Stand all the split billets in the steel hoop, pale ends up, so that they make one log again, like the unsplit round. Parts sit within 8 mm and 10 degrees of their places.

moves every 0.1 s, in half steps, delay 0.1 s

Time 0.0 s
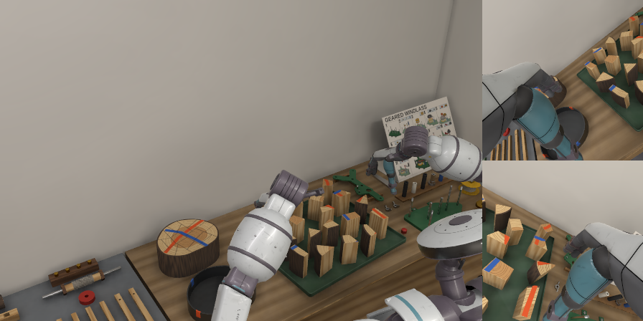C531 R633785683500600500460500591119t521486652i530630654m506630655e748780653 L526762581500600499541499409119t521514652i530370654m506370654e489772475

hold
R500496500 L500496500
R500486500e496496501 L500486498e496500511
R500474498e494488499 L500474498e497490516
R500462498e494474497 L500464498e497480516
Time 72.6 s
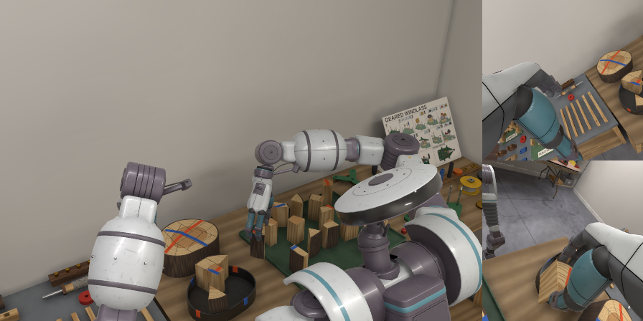C531 R515784609501600500460500408062t521517653i530599655m506599654e631736648 L440715517500600499552499415119t521514652i530370654m506370654e443736409

R392508412500498502500e383498483
R392512412e382502477
R393508416e384494469
R401516419500498502500e390502466
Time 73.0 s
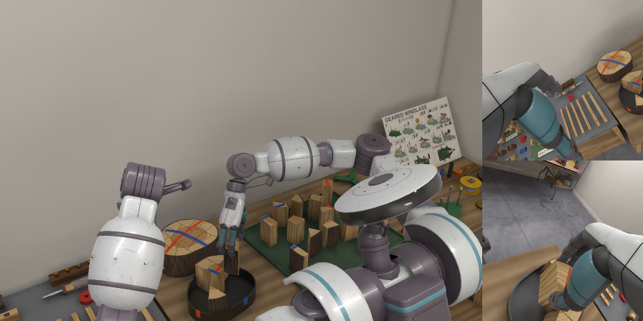C531 R493785591501600499461500408062t521517653i530599655m506599654e606734644 L440715517500600499552499415119t521514652i530370654m506370654e443735409

R410516425e404508467
R425514440e422508470
R443512455e445508476
R468506476e468502484
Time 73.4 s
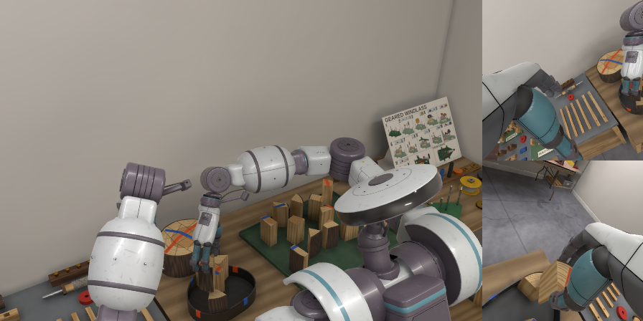C531 R474788575501600499462500408062t521517653i530599655m506599654e585735637 L440716517500600499552499415119t521514652i530370654m506370654e443736409

Re489500494
hold
hold
R500506500498500502500
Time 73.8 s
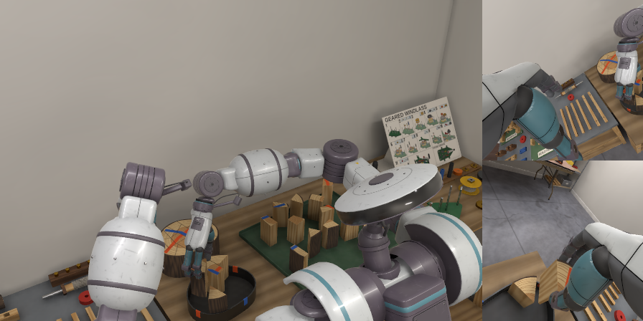C531 R470789572501600499462500408062t521517653i530599655m506599654e581735635 L440715517500600499552499415119t521514652i530370654m506370654e444735408

R498512498498502500500
R500514498498502500500
R500510498
R502518500
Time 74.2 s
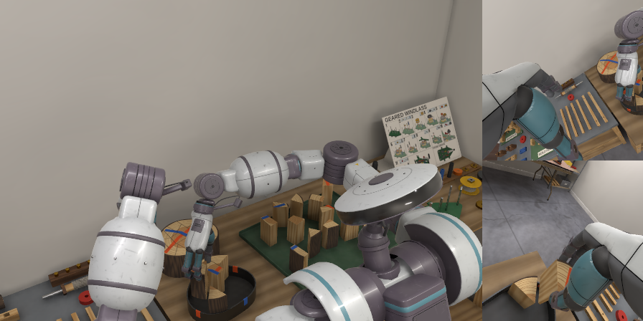C531 R470791572501600498461499408062t521517653i530599655m506599654e582737635 L440716517500600499552499415119t521514652i530370654m506370654e444735408

R502528502
R501540506500502500500e504516503
R503546509e504518503
R505544509500502500500e504520503
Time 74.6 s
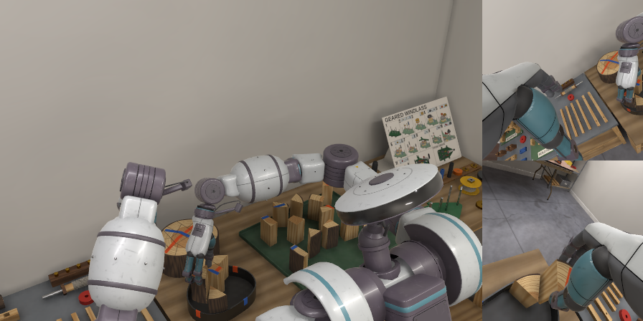C531 R471797572501600498461498408062t521517653i530599655m506599654e582740635 L440715517500600499552499415119t521514652i530370654m506370654e444735408

R505542507500502500500e506522503
R501538504e504520503
R500536500e500520500
R501542492e500522500
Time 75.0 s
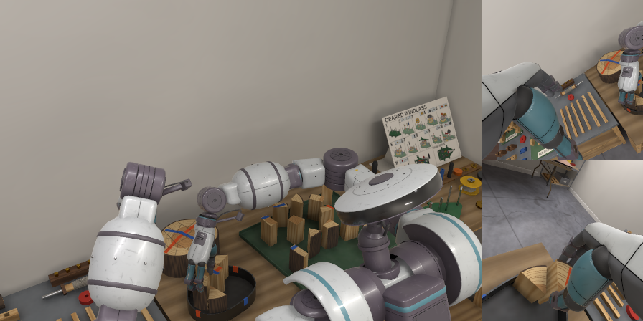C531 R471806574501600498459498409062t521517653i530599655m506599654e583744636 L440715517500600499552499415119t521514652i530370654m506370654e444735409

R504548487e498524498
R506546489500498500500e498524498
R501528496t502519497i499488498
R500516500
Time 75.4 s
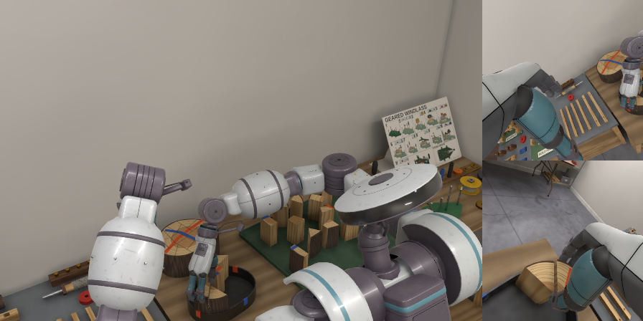C531 R472815572501600498460499408062t522517653i530598655m506599654e583749636 L440715517500600499552499415119t521514652i530370654m506370654e444735409

R498508500
hold
hold
hold
